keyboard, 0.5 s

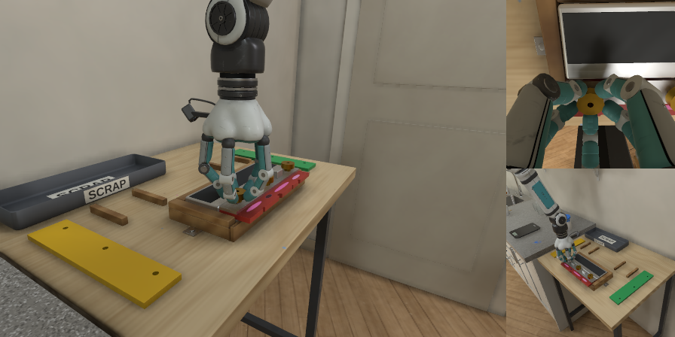R -21 192 454, 1 100 0, 100 -1 8, 25, tips 0 -20 147, 20 -5 147, 12 17 146, -13 17 146, -20 -8 146. Base. Camera 258, 1 32 95, 100 -3 0

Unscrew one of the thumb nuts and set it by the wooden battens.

> r1 q57 x17 thumb 0 5 -2 index -7 1 -4 middle -4 -6 -4 ring 4 -5 -3 little 6 3 -3
